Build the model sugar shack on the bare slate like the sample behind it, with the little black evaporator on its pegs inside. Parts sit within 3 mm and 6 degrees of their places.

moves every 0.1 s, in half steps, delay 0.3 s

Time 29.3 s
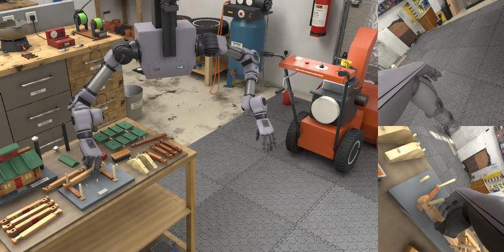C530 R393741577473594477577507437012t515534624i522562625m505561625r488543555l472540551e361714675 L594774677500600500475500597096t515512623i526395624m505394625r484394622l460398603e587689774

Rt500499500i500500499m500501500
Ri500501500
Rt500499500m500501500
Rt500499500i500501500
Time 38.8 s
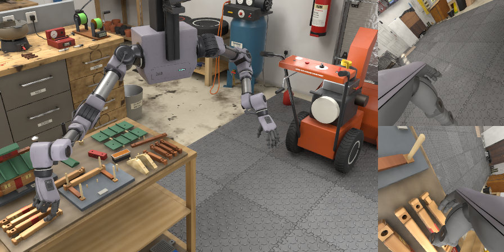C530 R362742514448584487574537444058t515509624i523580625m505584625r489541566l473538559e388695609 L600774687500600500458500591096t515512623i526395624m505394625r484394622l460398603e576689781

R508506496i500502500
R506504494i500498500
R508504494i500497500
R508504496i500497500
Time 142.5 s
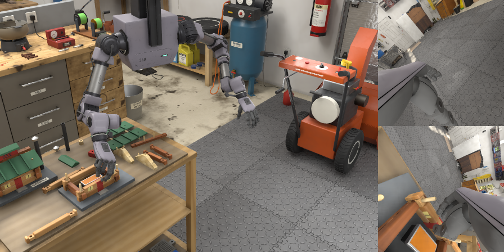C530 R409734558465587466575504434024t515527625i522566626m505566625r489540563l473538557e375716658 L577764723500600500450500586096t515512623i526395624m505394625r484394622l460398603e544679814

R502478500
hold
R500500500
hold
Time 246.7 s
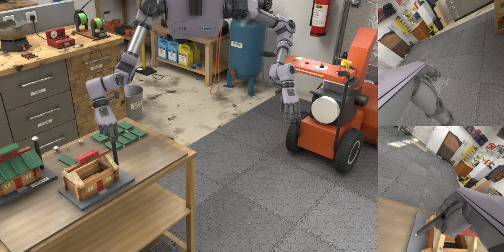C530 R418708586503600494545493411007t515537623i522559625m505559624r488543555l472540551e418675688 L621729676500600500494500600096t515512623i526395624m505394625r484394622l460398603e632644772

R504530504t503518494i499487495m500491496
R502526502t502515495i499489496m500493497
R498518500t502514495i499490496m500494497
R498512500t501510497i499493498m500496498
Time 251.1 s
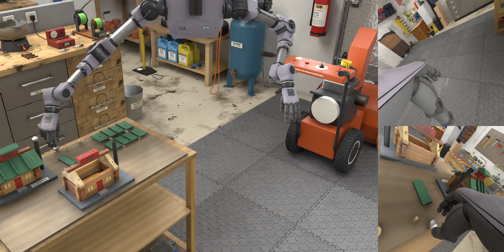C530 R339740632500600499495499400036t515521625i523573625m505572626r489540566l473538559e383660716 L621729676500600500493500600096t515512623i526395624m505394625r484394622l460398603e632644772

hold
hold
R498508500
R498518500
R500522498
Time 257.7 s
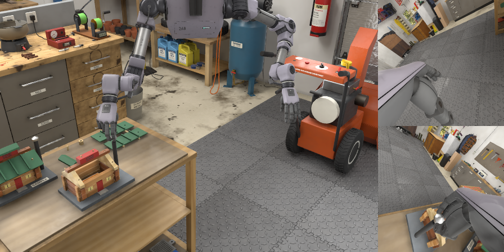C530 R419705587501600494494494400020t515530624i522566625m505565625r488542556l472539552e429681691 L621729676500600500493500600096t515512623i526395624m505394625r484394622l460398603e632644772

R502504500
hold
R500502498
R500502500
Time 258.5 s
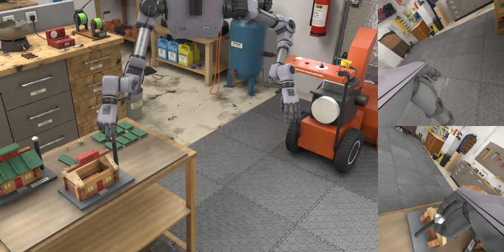C530 R419707587501600494494494400020t515530624i522566625m505565625r488542556l472539552e430681691 L621729676500600500493500600096t515512623i526395624m505394625r484394622l460398603e632644772

R500508500
R500510500
R498508500
R498508502
R500510502t502514496i499492498m500493498r500501499l500501499
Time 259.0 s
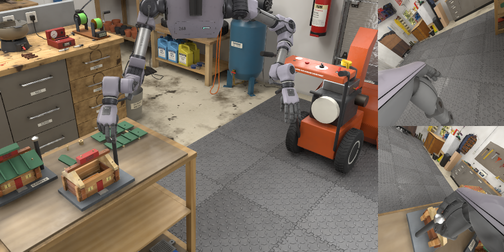C530 R419708587501600494494494400020t515530624i522566625m505565625r488542556l472539552e430682691 L621729676500600500494500600096t515512623i526395624m505394625r484394622l460398603e632644772

R500508500t501505499i500497499m500498499r500501500l500501500
Rt500499500i500501500m500501500r500499500l500499500
Rr500499501l500499501
Rt500499500i500501500m500501500
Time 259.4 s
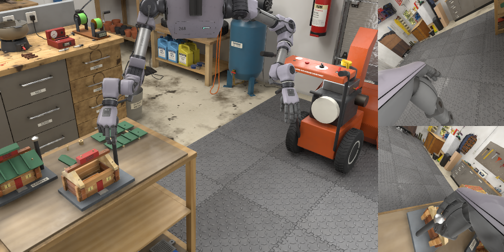C530 R419710587501600494494494400021t515530624i522566625m505565625r488543556l472540551e430682692 L621729676500600500494500600096t515512623i526395624m505394625r484394622l460398603e632644772

Ri500501500m500501500
Rt500497500i500503500m500503500
Rt500493500i501506500m500506500r500499502l500499502
Rt500493500m500505500r500499505l500499504
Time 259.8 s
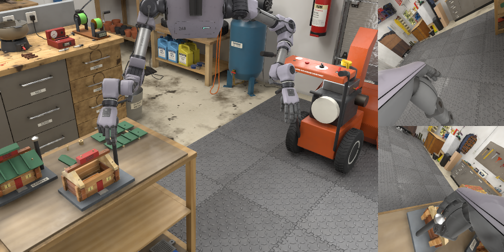C530 R419710587501600494494494400025t515528624i522568625m505567625r488542557l472539552e430682692 L621729676500600500493500600096t515512623i526395624m505394625r484394622l460398603e632644772

Ri500502500r500498506l500499505
R500496500r500499506l500499505
R500478500r500499504
R500458500r500500503l500500502
R500450500l500500501
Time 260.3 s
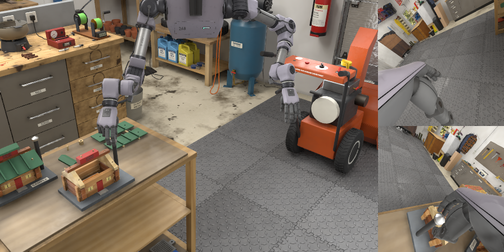C530 R419710587501600494494494400036t515522624i523574625m505572625r488541560l473538555e430682692 L621729676500600500493500600096t515512623i526395624m505394625r484394622l460398603e632644772

R500454500
R500472500
R500490500
hold
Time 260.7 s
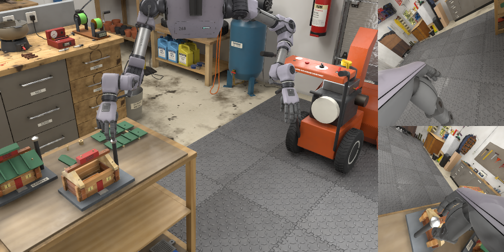C530 R419703587501600494494494400037t515521624i523573625m505573625r489540565l473538559e429681690 L621729676500600500494500600096t515512623i526395624m505394625r484394622l460398603e632644772

hold
hold
Rt500496501i500505501m500496498
Rt500486502i501515502m500483487
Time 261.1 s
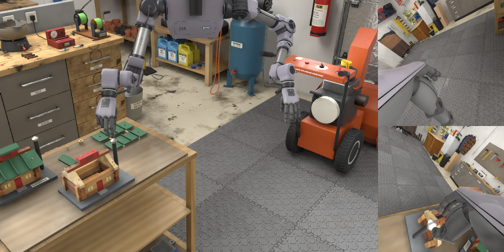C530 R419699587501600494494494400037t515521624i523573625m505573625r489540566l473537559e428680689 L621729676500600500494500600096t515512623i526395624m505394625r484394622l460398603e632644772

Rt500475501i502525501m500472467
Rt500472498i502525499m500476458
Rt501480497i502518497m500488464
Ri501508498
Rt500496499m500500492
hold
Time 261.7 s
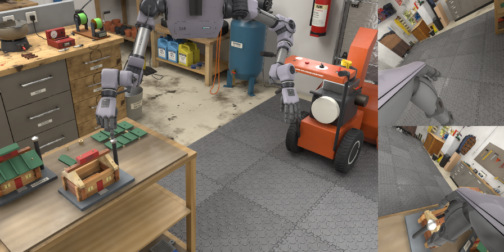C530 R419699587501600494494494400058t515498626i525597627m505546595r489540566l473537559e428680689 L621729676500600500494500600096t515512623i526395624m505394625r484394622l460398603e632644772

hold
R500498508498502500500t500501500i500498500
R501496520498508500500t500505501i500495501
R501504544500516500500t500508501i499493501
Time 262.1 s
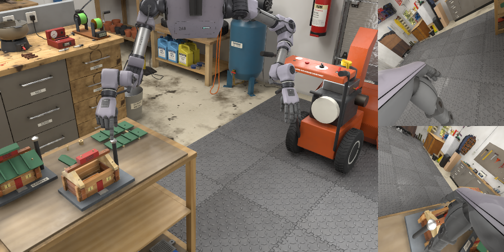C530 R419699587501600494494494400071t515488623i526605625m505544575r489540566l473537559e428680689 L621729676500600500493500600096t515512623i526395624m505394625r484394622l460398603e632644772

R502512564502522500500t500510501i499491501
R503528582502528500500t500511500i499490500
R501538592500532500500t500510496i499489495
R501550592500534500500t500511491i499490491
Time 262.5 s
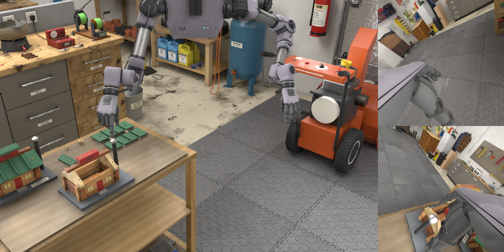C530 R419699593500600493486494401062t515494624i525599626m505544574r489540566l473537559e428682694 L621729676500600500494500600096t515512623i526395624m505394625r484394622l460398603e632644772

R499556588500534500500t500511487i499490488
R499560582502532500500t500511487i499491488
R498564578502532500500t500510492i499490492
R498566576502532502500t500510496i499490496
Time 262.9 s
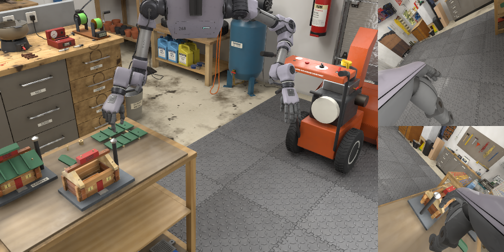C530 R419708612499600493463494407040t515508619i524584620m505544574r489540566l473537559e431690712 L621729676500600500494500600096t515512623i526395624m505394625r484394622l460398603e633643772

R498568576500530502500t500510499i499490499
R498568576500528500500t500511500i499490500
R496568578500528500500t500500499i500499500
R496564576500526502500t501502499i500497498m500500498r500500499l500500499
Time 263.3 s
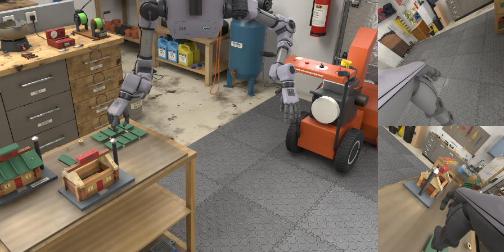C530 R419721629497600494442494419022t515521609i523571610m505544574r489540566l473537559e438693729 L621729676500600500494500600096t515512623i526395624m505394625r484394622l460398603e632644772

R496562574502526500500t500495500i500498500m500500499r500500501l500500501
R496554568502522500500t500500501i500495500m500500501
R498546558500518500500t500503501m500500501r500500501l500500501
R499536540500512500500t500504500
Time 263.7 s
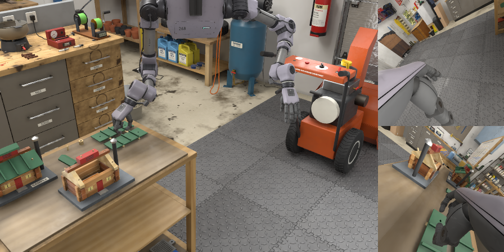C530 R418736646496600495427493432014t516526608i523566609m505544573r489540565l473537559e443693745 L621729676500600500494500600096t515512623i526395624m505394625r484394622l460398603e632644772

R499530526500508500500t500505499
R498516510t500500499i500499500
R500508504t500504498i499494498m500500498r500500498l500500498
Rt500499500i500500501m500500501r500500499l500500499
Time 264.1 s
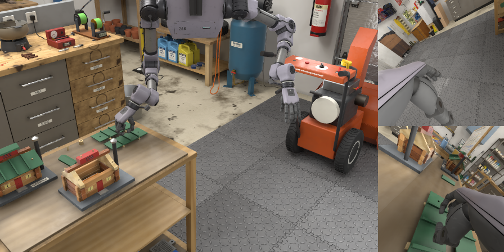C530 R417745657495600496419494441010t516528609i522562609m505544574r489540566l473537560e445691754 L621729676500600500494500600096t515512623i526395624m505394625r484394622l460398603e632644772

Rt500501500i500501500m500500501
Rt499501501i500503501m500500501r500500501l500500501
Rt500501501
R500502500
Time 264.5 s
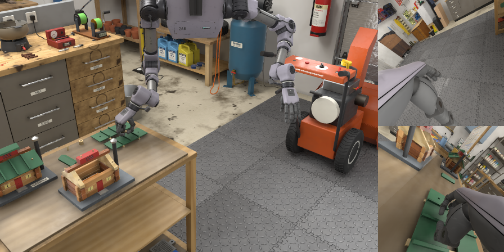C530 R417746658495600496419493442006t516530607i522559609m505543574r489540565l473537559e446690755 L621729676500600500494500600096t515512623i526395624m505394625r484394622l460398603e632644772

R500508500
R500514500
R500516498
R500518500
hold
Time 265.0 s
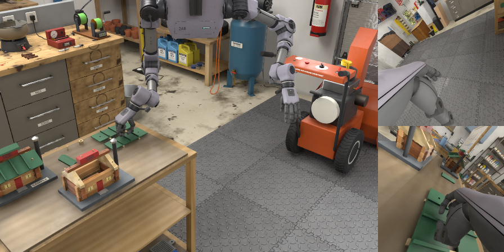C530 R417747658495600496419494442007t516531609i522561609m505544574r489540566l473537559e446690755 L621729676500600500493500600096t515512623i526395624m505394625r484394622l460398603e632644772

hold
hold
Rt500504500i500497500
Rt500505500i500495500
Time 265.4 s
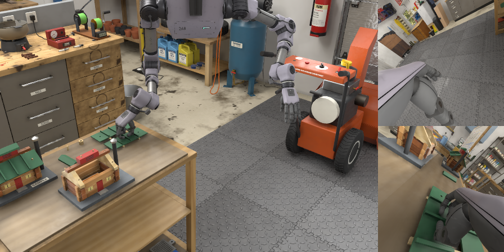C530 R417750657495600496419493442007t516531609i522561609m505544574r489540566l473537560e446691755 L621729676500600500493500600096t515512623i526395624m505394625r484394622l460398603e632644772

Rt500505500
Rt500504500i500495500
Ri500495500
Rt500503500i500495500
Rt500502498i500497498
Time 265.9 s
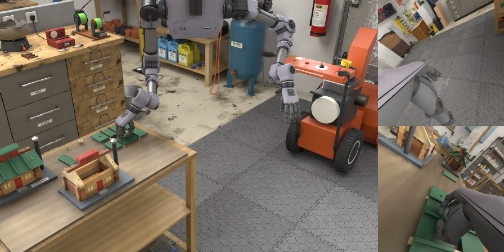C530 R417750658495600496419494442000t516535609i522557609m505544574r489540566l473537560e446691755 L621729676500600500494500600096t515512623i526395624m505394625r484394622l460398603e632644772

R500502500t501511493i499490492m500500497r500500498l500500498
Rt503519487i499483486r500500497
Rt504521486i499481485m500500497l500500497
R496494492498500498500t504522486i498480485m500500497r500500497
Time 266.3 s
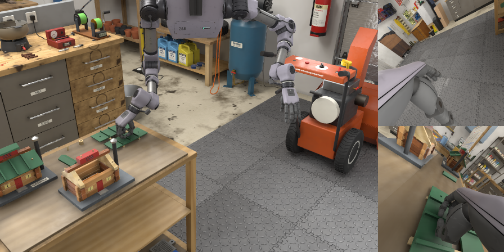C530 R417750658495600496419493442000t515537609i521553610m505544574r489540566l473537560e446691755 L621729676500600500494500600096t515512623i526395624m505394625r484394622l460398603e632644772

R489488476496500494500m500500497r500500497l500500498
R476480453492500490500m500500497l500500498
R464472429488500486500m500500497r500500497l500500498
R455468415484500485500
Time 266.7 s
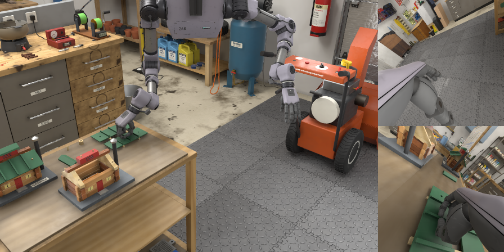C530 R417750657496600495419494442000t515538608i521553609m505544571r489540563l473537557e445691755 L621729676500600500494500600096t515512623i526395624m505394625r484394622l460398603e632644772

R453468409481500481500m500500497r500501497l500501498
R455468407479500479500
R453464405479500479500m500500497r500501498l500501498
R453462407479500479500
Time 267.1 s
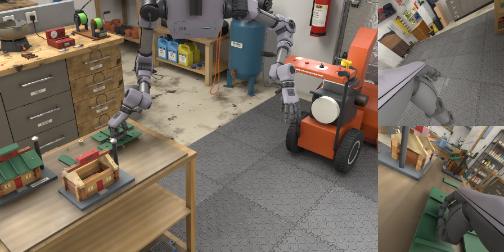C530 R411745643505599487418496442000t515538608i521553609m505544567r489540559l473537554e434691746 L621729676500600500494500600096t515512623i526395624m505394625r484394622l460398603e632643772

R455462409479500479500
R457462409481500481500m500501499r500501499l500501499
R459460407483500483500
R463460405486500486500
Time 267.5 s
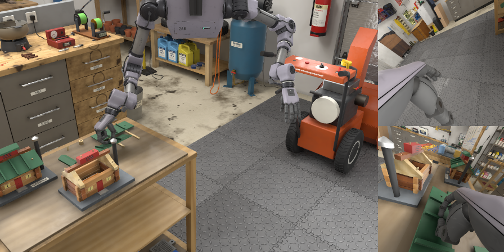C530 R401738623521594472418501442000t515538608i521553609m505544564r488541557l473539552e420689732 L621729676500600500494500600096t515512623i526395624m505394625r484394622l460398603e632644772

R465462403490500490500
R467464403494500496500
R469466405
R475474415
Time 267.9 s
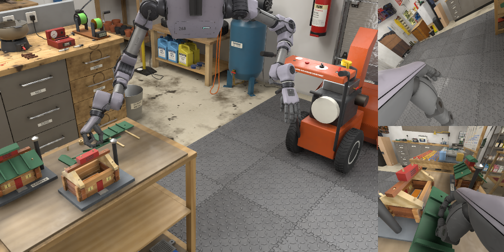C530 R393729602533586461419505442000t515538608i521553609m505545563r488542556l472539551e413684717 L621729676500600500494500600096t515512623i526395624m505394625r484394622l460398603e632644772

R482480429500502500500
R488490446
R495500460
R499506476
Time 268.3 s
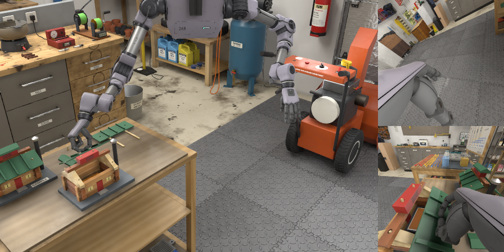C530 R387722582535584459419505441000t515538608i521553609m505545563r488542556l472540551e415678695 L621729676500600500493500600096t515512623i526395624m505394625r484394622l460398603e632644772

R502504490
hold
hold
hold
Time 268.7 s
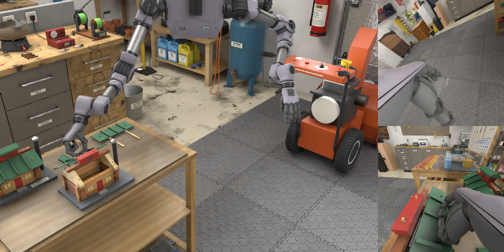C530 R385721573535584459419505442000t515538608i521553609m505545563r488542556l472540551e418673684 L621729676500600500493500600096t515512623i526395624m505394625r484394622l460398603e632644772

hold
R500504500
R502506498498500502500
R504506498
R504506498
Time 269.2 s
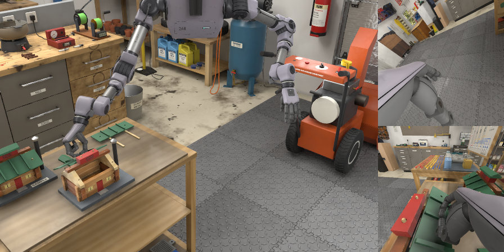C530 R385722573535584459419505442000t515538608i521553609m505545563r488542556l472540551e418672683 L621729676500600500493500600096t515512623i526395624m505394625r484394622l460398603e632644772

R502508498
R502506496
R504506496
R504504496
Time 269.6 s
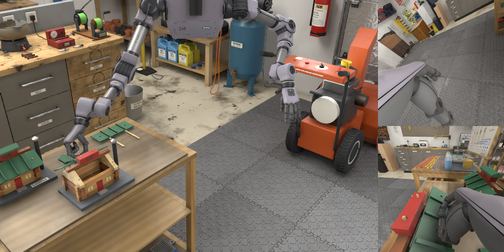C530 R386723573534584458419504442000t515538608i521553609m505545563r488542556l472540551e419673683 L621729676500600500494500600096t515512623i526395624m505394625r484394622l460398603e632644772

R504506496
R504510496
R504510496
R502506498
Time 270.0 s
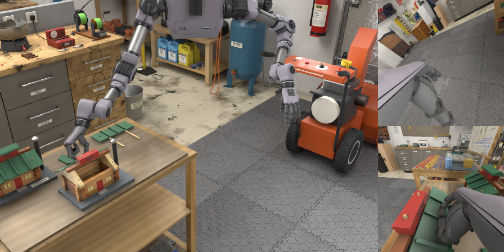C530 R386724572534584458419504442000t515538608i521553609m505545563r488542556l472540551e420672682 L621729676500600500494500600096t515512623i526395624m505394625r484394622l460398603e632644772

hold
R502502500
hold
hold
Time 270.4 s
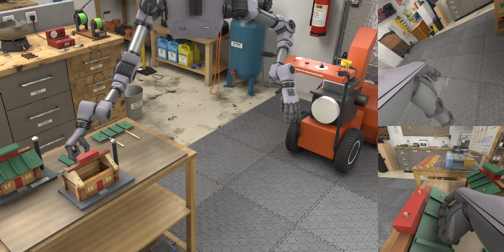C530 R387726571534584458419504442000t515538608i521553609m505545563r488542556l472540551e421672681 L621729676500600500494500600096t515512623i526395624m505394625r484394622l460398603e632644772

Rt502512494i499489493
Rt500499500i500499500
Ri500501500
Rt500499500
Rt500499500i500501500
Rt500499500i500501500
Rt500495500i500505500m500500501
Rt501493500i501509499m500499505r500499505l500499504
Rt501495500i501507500m500500506l501498505
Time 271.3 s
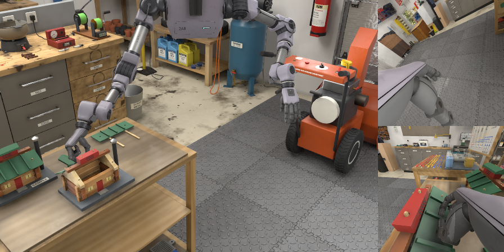C530 R387726571534584458419504442000t515536608i522554610m505545563r488542556l472540551e421672681 L621729676500600500493500600096t515512623i526395624m505394625r484394622l460398603e632644772

Rt500498500i500503500m500500506r500499505l501498506
Rm500500506r500499505l500499504
Rm500499505r500499505l500500503
R496492502
